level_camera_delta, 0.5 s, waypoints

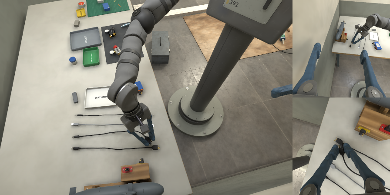R -11 657 167, 30 88 -36, -77 0 -64, 16. L 327 343 134, -82 51 -27, -25 11 96, 124. Camera 713, -3 88 48, 100 3 0

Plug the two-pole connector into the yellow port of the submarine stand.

R479498476500545501484 L500500500
